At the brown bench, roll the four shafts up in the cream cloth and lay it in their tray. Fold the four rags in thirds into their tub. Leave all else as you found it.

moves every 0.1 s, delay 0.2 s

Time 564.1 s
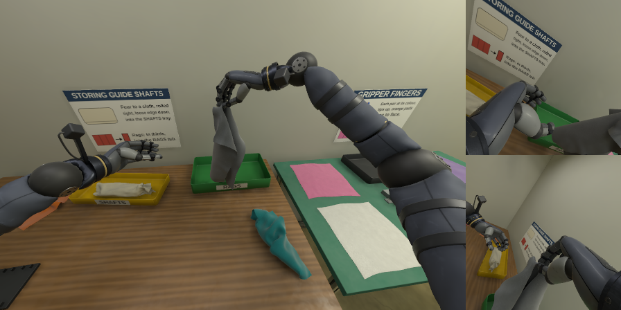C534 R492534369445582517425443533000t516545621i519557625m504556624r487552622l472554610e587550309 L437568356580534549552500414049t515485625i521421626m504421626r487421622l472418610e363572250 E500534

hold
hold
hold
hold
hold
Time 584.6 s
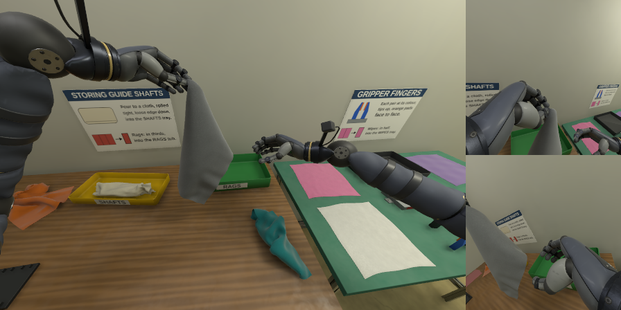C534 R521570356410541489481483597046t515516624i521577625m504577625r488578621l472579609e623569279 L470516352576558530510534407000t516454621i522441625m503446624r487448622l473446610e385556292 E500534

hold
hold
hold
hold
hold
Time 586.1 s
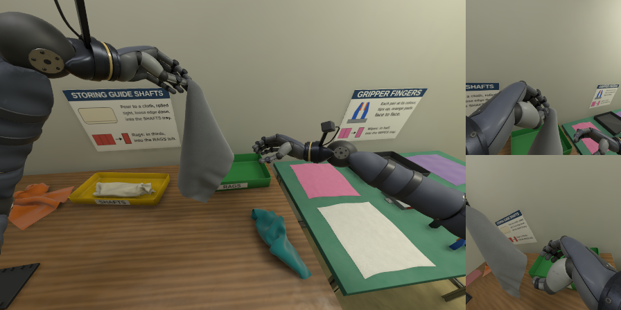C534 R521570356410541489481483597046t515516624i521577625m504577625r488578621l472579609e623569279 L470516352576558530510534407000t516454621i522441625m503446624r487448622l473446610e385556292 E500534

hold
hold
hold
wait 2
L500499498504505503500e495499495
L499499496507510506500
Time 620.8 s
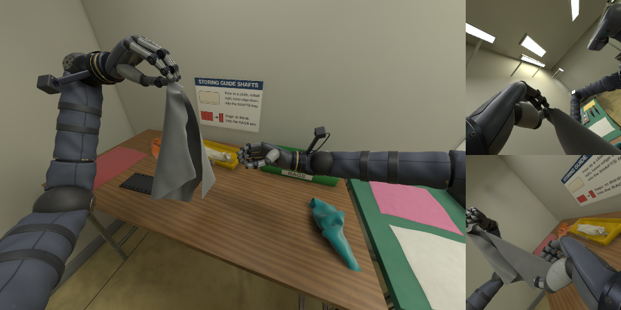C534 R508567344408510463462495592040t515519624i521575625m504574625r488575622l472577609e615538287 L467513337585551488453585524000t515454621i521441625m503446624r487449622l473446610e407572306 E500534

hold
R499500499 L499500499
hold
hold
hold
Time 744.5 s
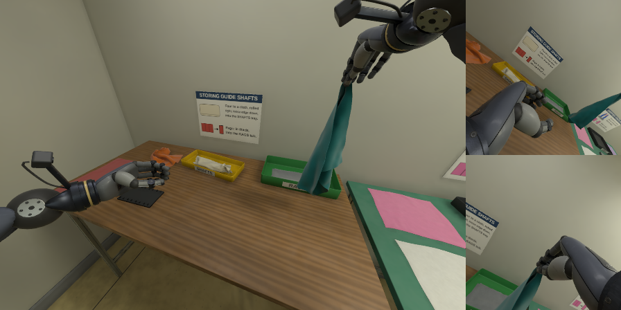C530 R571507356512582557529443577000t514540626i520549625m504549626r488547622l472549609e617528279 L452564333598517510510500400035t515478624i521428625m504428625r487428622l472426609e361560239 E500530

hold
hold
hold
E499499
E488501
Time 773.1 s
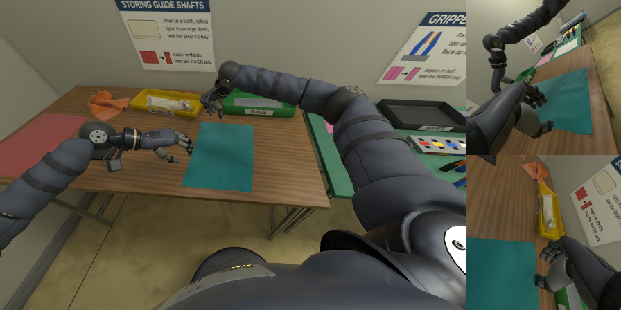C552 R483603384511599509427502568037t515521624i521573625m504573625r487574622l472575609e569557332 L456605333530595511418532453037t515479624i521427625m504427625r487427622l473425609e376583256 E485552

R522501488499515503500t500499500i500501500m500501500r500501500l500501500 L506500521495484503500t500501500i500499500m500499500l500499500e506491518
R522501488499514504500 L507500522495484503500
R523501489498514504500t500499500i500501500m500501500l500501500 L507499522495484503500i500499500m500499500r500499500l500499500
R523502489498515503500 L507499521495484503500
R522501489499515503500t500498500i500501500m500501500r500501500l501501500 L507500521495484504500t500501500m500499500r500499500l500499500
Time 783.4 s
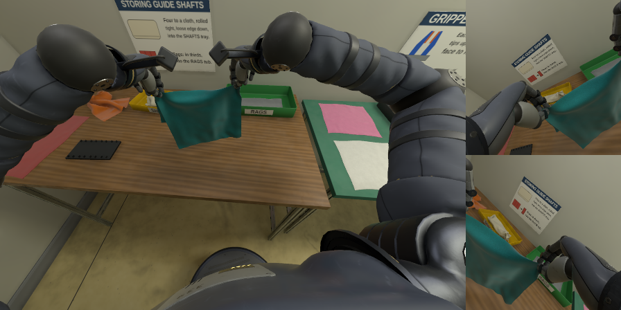C552 R500554360483593534471462588000t517544622i521557626m504553624r487551622l472552609e594542322 L448554346496592538517538409000t516455622i521442625m504445624r487448622l472446610e385554280 E485552

R494487501 L496488494
L499497498
hold
hold
hold
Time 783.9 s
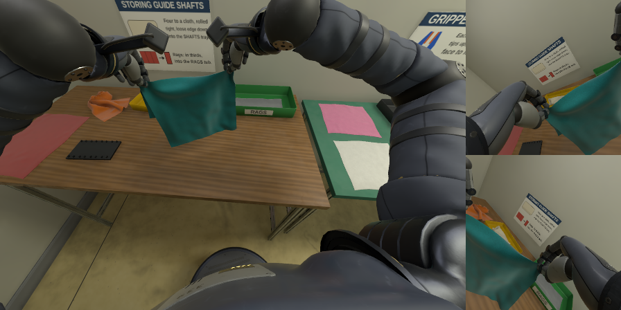C552 R497546360480591537464458583000t517544622i521557626m504553624r487551622l472552609e593539322 L445547342493591542524542413000t516455622i521442625m504445624r487448622l472446610e385551280 E485552

R501500499
B501500499
B505500492
B513500478
L501500502 B522499461
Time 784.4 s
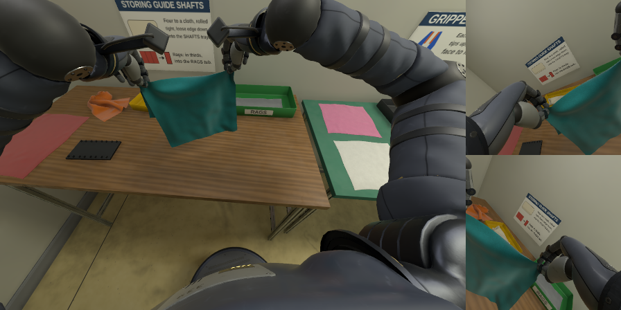C552 R497546360480590537464458583000t517544622i521557626m504553624r487551622l472552609e593540322 L445547342492591542524542413000t516455622i521442625m504445624r487448622l472446610e385551281 E485552

L502501504 B530499447
R503502504 B537498438
B541497431
L501500501 B542497428
B541497431
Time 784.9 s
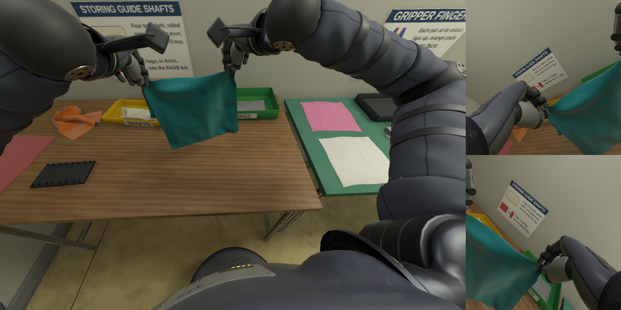C552 R497547360480591537464458583000t517544622i521557626m504553624r487551622l472552609e596540321 L445547342493591542524542413000t516455622i521442625m504445624r487448622l472446610e387550286 E485552

B538498437
B533498446
B525499458
L499499497 B516499473
R499498496 B507500489
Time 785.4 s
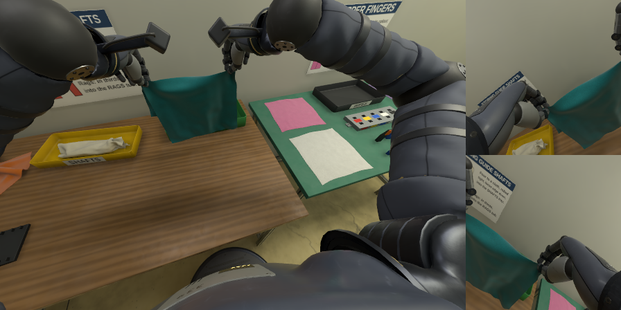C552 R497547360479591537464458583000t517544622i521557626m504553624r487551622l472552609e593540321 L445547342492591541524542412000t516455622i521442625m504445624r487448622l472446610e386550280 E485552

R498498496 L498498496
L498499497
hold
hold
hold
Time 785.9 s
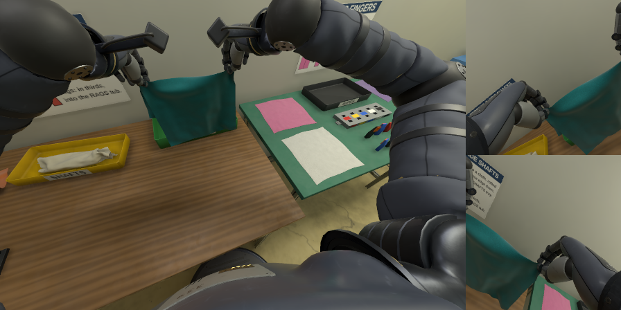C552 R497546360480590537464458583000t517544622i521557626m504553624r487551622l472552609e593540322 L445547342493591542524542413000t516455622i521442625m504445624r487448622l472446610e386551280 E485552

hold
hold
hold
hold
hold
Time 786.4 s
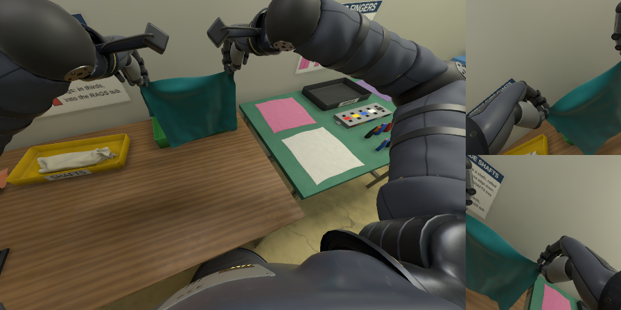C552 R497547360480591537464458583000t517544622i521557626m504553624r487551622l472552609e593540322 L445547342493591542524542413000t516455622i521442625m504445624r487448622l472446610e385551280 E485552

E505497
E524487
E547474
E561467
E552472
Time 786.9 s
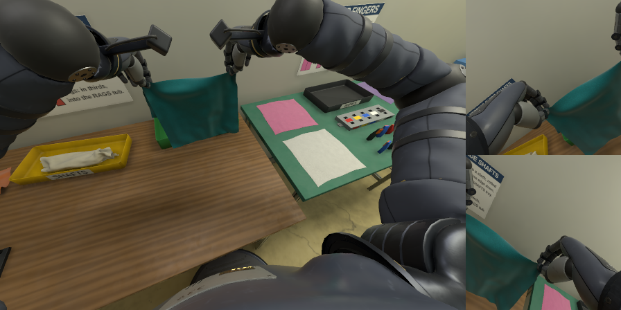C550 R503547360481591538469458585000t517544622i521557626m504553624r487551622l472552609e597540317 L451547344495591542520542411000t516455622i521442625m504445624r487448622l472446610e388551285 E488551

hold
hold
hold
hold
hold
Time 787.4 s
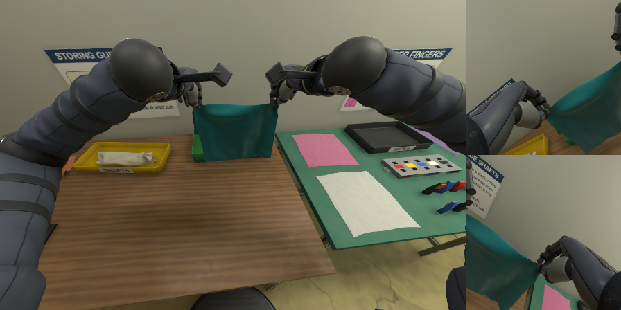C544 R530549355490591541487458590000t517544622i521557626m504553624r487551622l472552609e613542293 L475549351503591542500542409000t516455622i521442625m504445624r487448622l472446610e402553306 E500544

hold
hold
hold
hold
hold
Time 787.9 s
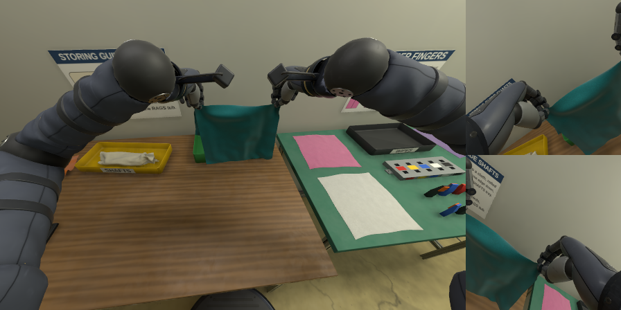C544 R530549355490591541487458590000t517544622i521557626m504553624r487551622l472552609e613542293 L476549351504591542500542409000t516455622i521442625m504445624r487448622l472446610e402553306 E500544

hold
R499500504 L499500504
R499500509 L499500509
R498500512501499500500 L498500511501499500500
R498500512 L499500511
R498500513 L499500511
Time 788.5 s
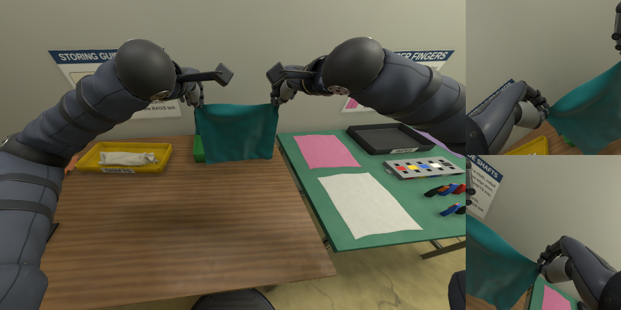C544 R530549358490590542487457589000t517544622i521557626m504553624r487551622l472552609e612543294 L475549354503590543501543410000t516455622i521442625m504445624r487448622l472446610e402554306 E500544

R498500514501500500500 L499500513501500500500
R498500516 L498500516
R498501519502499500500 L498501518502499500500
R498501522 L498501520
R498501523 L498501522
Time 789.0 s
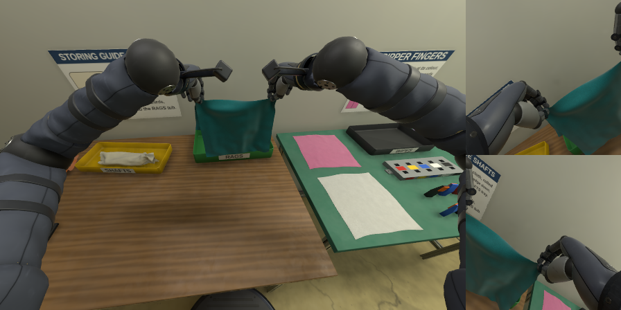C544 R529549366489590543486456589000t517544622i521557626m504553624r487551622l472552609e610544296 L474550362503590544501544410000t516455622i521442625m504445624r487448622l472446610e402555306 E500544

R498501523501500501500 L497501523501499500500
R497502523502499500500e494500505 L497501522502499500500
R498502522502499500500 L498502520
R498501519 L498502518502499500500
R498503515 L499503515e502500501
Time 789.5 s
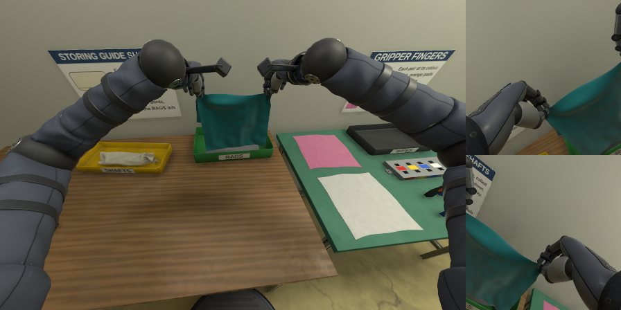C544 R528550379489589545485454588000t517544622i521557626m504553624r487551622l472552609e605545300 L473550373502589546502546411000t516455622i521442625m504445624r487448622l472446610e404556307 E500544

R499504512501500500500 L499504512
R499505510 L499505510
R500506508 L499506508
R499508507 L499507506
R499509505 L499509505
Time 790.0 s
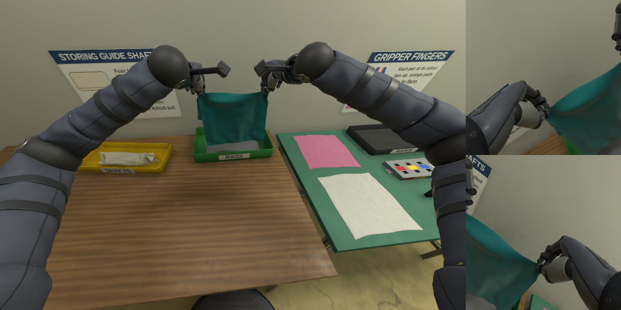C544 R527553385489588545485453587000t517544622i521557626m504553624r487551622l472552609e603547302 L473553380502588547503547412000t516455622i521442625m504445624r487448622l472446610e405557308 E500544

R499510503499500500500 L499511504499500500500
R500512502 L500513502498500499500
R500515501498500500500 L500515500498500499500
R500517500497500500500 L500516500498500500500
R500517499 L500516500497500500500
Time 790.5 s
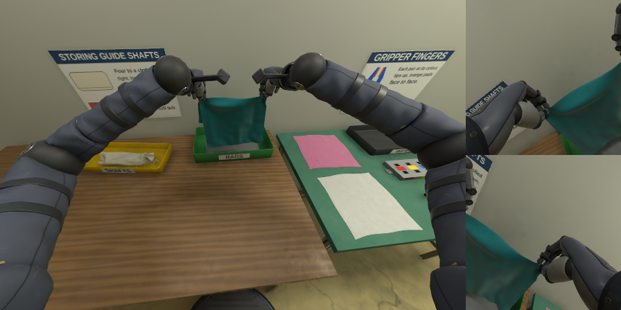C544 R527559387489589544485455588000t517544622i521557626m504553624r487551622l472552609e602550303 L472559382503589545503545411000t516455622i521442625m504445624r487448622l472446610e404561307 E500544

R500516499498500500500 L500515499
R500509499 L500510499
hold
hold
L500500499499500500500
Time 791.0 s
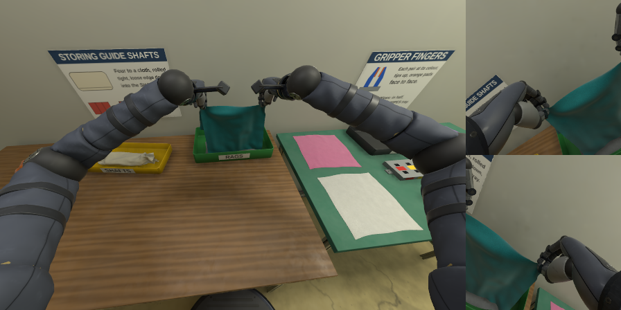C544 R527565387489591541485458589000t517544622i521557626m504553624r487551622l472552609e603552302 L472566381503590543503543410000t516455622i521442625m504445624r487448622l472446610e404564306 E500544

hold
hold
R500500500 L500499500
hold
hold
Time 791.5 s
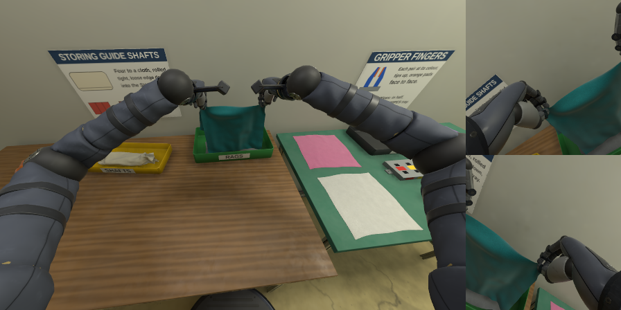C544 R527565387489591541485458589000t517544622i521557626m504553624r487551622l472552609e603552302 L472566381503591542503542409000t516455622i521442625m504445624r487448622l472446610e404564307 E500544

hold
hold
hold
hold
hold
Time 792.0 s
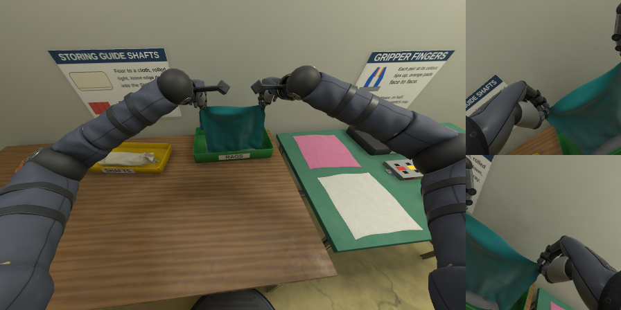C544 R527566387489591541485458589000t517544622i521557626m504553624r487551622l472552609e603552303 L472565381503591542503542409000t516455622i521442625m504445624r487448622l472446610e404564307 E500544

hold
R500503501499500500500 L500503501
R500507502 L500507502e498500499
R500509504499500500500 L500509504499500500500
R499509505499500500500 L499509505498500500500
R499509507498500499500 L499510508
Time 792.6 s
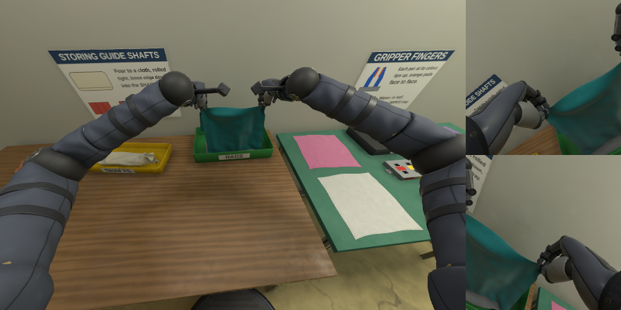C544 R527568388489591540485459590000t517544622i521557626m504553624r487551622l472552609e602553303 L472568382503591541503541409000t516455622i521442625m504445624r487448622l472446610e404564307 E500544

R499511510498500499500e494500505 L499511510498500500500
R499512513498500500500e493500505 L498512513498500500500
R499513514498500500500 L499513514498500499500
R499514515498500500500 L499514515498500499500
R498514516498500500500 L498514516498500500500
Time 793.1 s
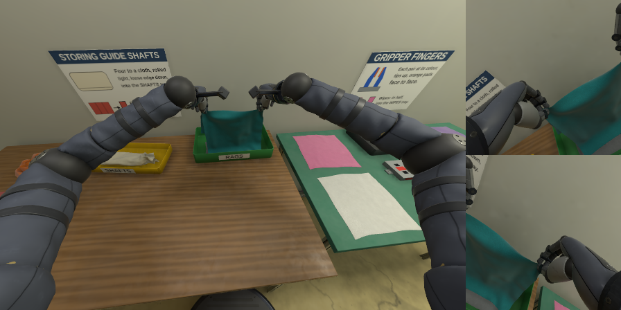C544 R526574393489593536484462591000t517544622i521557626m504553624r487551622l472552609e599554305 L472574388503593538504538407000t516455622i521442625m504445624r487448622l472446610e405566307 E500544

R498515517498500500500 L498515517498500500500
R498516518498500500500 L498516518498500500500
R498517520498500500500 L498517520498500500500
R498518521498501500500 L498519521498500500500
R498519522498500500500 L498520522498500499500
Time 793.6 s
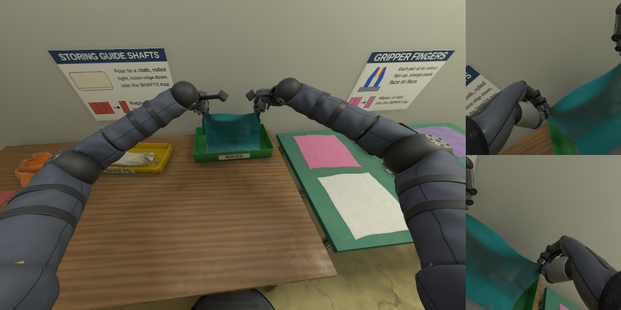C544 R525583403489594532484466593000t517544622i521557626m504553624r487551622l472552609e592557309 L471582398503594534504534406000t516455622i521442625m504445624r487448622l472446610e409568309 E500544

R498519523498500499500 L497520522498500499500
R498519523498500499500 L498519523498500500500
R497520523498500500500 L498520523498500500500
R498520523498500500500 L498520523498500500500
R498519521 L497519521498500500500
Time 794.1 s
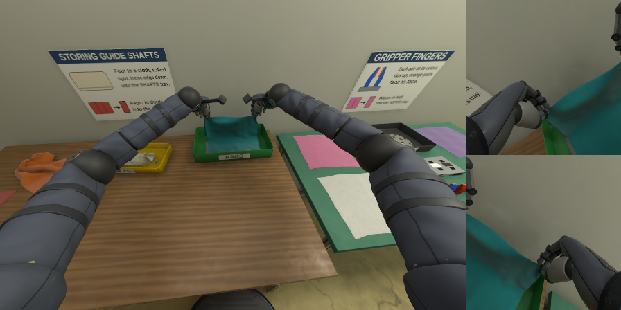C544 R524592414490595528484471594000t517544622i521557626m504553624r487551622l472552609e583560312 L470592408504595530503530405000t516455622i521442625m504445624r487448622l472446610e415570311 E500544

R499511513499501500500 L498511513
hold
hold
R500499499
hold
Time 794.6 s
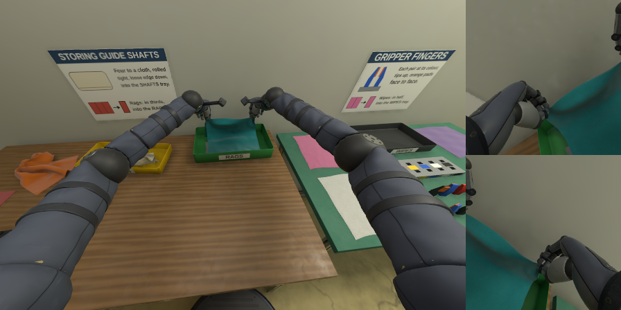C544 R524598421490596526485473595000t517544622i521557626m504553624r487551622l472552609e572562315 L469598415504596527503527404000t516455622i521442625m504445624r487448622l472446610e422571313 E500544

hold
hold
hold
hold
hold
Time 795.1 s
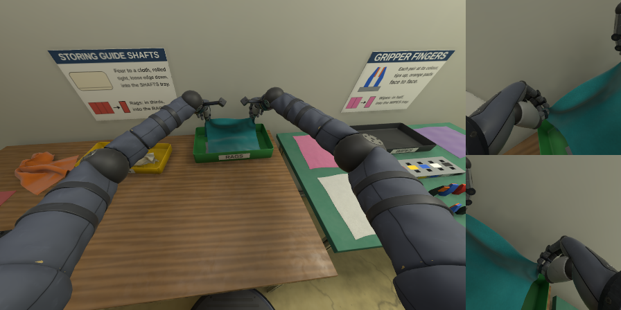C544 R523599421490596526485473595000t517544622i521557626m504553624r487551622l472552609e572562315 L469598415504596528503527404000t516455622i521442625m504445624r487448622l472446610e422571312 E500544

L500499500
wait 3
R501504493e511500498 L501504493e494501498
R501508486 L502509486e487505495
R502510483 L501511482
R502510482 L501510482
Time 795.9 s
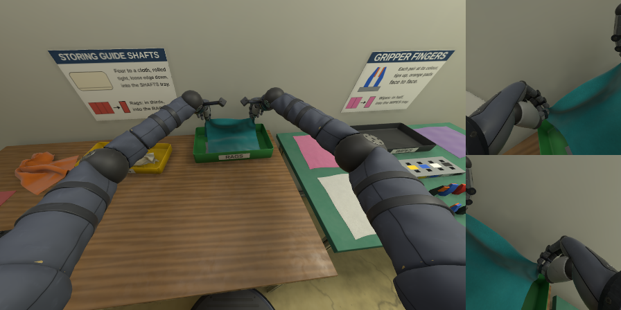C544 R524600419491596526485473595000t517544622i521557626m504553624r487551622l472552609e576562314 L469599413504596528503527404000t516455622i521442625m504445624r487448622l472446610e420572311 E500544

R502512482499499500500 L502510482499500500500
R502512482498499500500 L502512482498500499500
R502512481497500500500 L502512482497500499500
R502512481 L501513481497500500500
R501512482497500499500 L502512482497500500500
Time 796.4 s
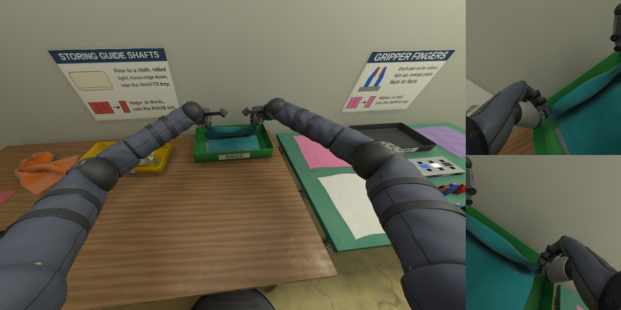C544 R524605411490596525484474595000t517544622i521557626m504553624r487551622l472552609e583566312 L470604405504596527504527404000t516455622i521442625m504445624r487448622l472446610e414576309 E500544

R502513482495500499500 L502513482495500500500
R502513483495500500500e509500496 L502512483495500499500
R502513484495500500500 L502513484495500499500
R501512485495500499500 L501513485495500500500
R501513485495500499500 L501512486495500500500
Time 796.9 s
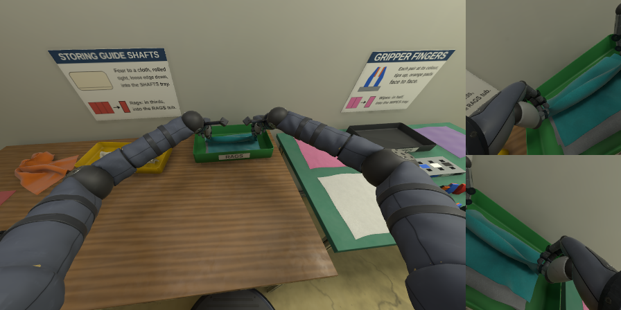C544 R526613400491598518484481597000t517544622i521557626m504553624r487551622l472552609e590568308 L471612394505598519504519402000t516455622i521442625m504445624r487448622l472446610e410580305 E500544

R501513486495500500500 L501512486495500499500
R501512487495500500500 L502512487495500499500e496500498
R501507492 L501508492e498500499
hold
hold
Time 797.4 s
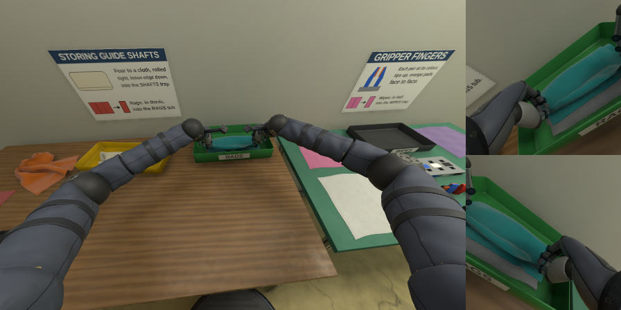C544 R526619392492599510484489598000t517544622i521557626m504553624r487551622l472552609e592570307 L472619387506599511504511401000t516455622i521442625m504445624r487448622l472446610e408582304 E500544

hold
R500500500499500500500 L500500500499501500500
R500501498497500500500 L500501498497501500500
R500503497495500499500 L501502497495500500500
R501504496493500499500 L501504496493500500500
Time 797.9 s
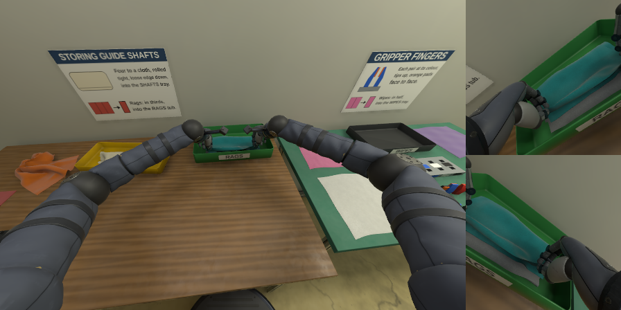C544 R526620392492599508484491598000t517544622i521557626m504553624r487551622l472552609e592570307 L472619386506599509504509400000t516455622i521442625m504445624r487448622l472446610e408582304 E500544

R501504496493500499500 L500504496493500499500
R500503498 L500503497
R499501499
R500500499
hold
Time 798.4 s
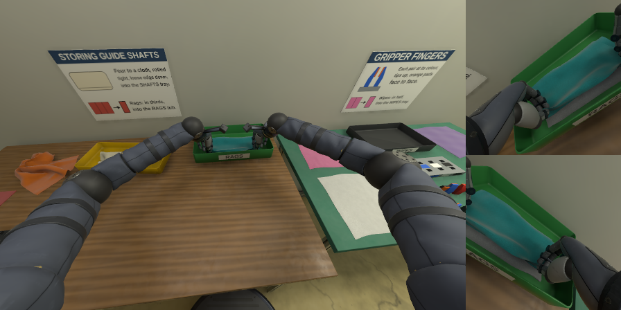C544 R527621390493600499484500599000t517544622i521557626m504553624r487551622l472552609e590569308 L472621384507600500504500400000t516455622i521442625m504445624r487448622l472446610e410582305 E500544

hold
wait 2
L499501501
hold
L500500500
hold
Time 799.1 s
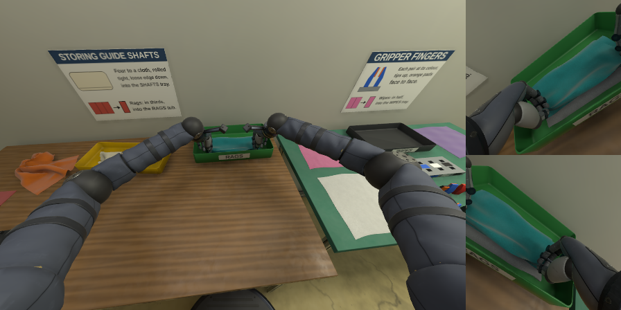C544 R527621390493600499484500599000t517544622i521557626m504553624r487551622l472552609e590569308 L472621384507600500504500400000t516455622i521442625m504445624r487448622l472446610e410582305 E500544

hold
R500499501498500500500 L500499501499500500500
R500499502t500508497i499491497m500500499r500501500l500501500 L500499502498500500500t501494497i500508497m500501499r500499500l500499500
R499498503498500500500t499499500i499496499m500503501r500505500l500505500 L500498503497500500500t500502500i500503498m500498500r500495500l500495500
R499498503498500500500t498491501i500501499m500506501r500507500l500506500 L500498503497500500500t499510502i500498500m500494501r500493500l500494500
R500498503497500500500t498486502i500506500m500510502r500512500l500509500 L499498503498500500500t499514503i500494501m500492502r501493499l500491500
R500497502t499490502i500505500m500505501r500506500 L500498502498500500500t500512502i500494501r500493500
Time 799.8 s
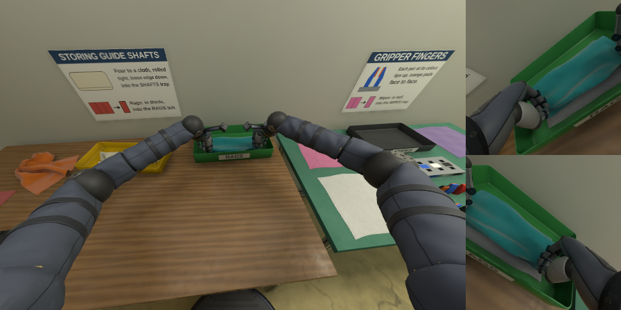C544 R526621390494600497484502599000t517544623i521557626m504554624r487552622l472554609e589569309 L472621385507600498504497400000t516456622i521443625m504445624r487447622l472445610e411581306 E500544

R500494501t500492501i500506500m500505500r500507500l500507500 L500494501t500508501i500495500m500496500r500493500l500494500
R500490500i500503500l501506500 L500490500m500497500l500496500
R500488499t500497500i500503500m500503500r500504500 L500489499i500498500r500497500l501497500
R500487499t500497500i500503500m500503500r500503500l500504500 L500488498t500502500i500497500m500497500r500497500l501497500
R500483498 L500482498501500500500
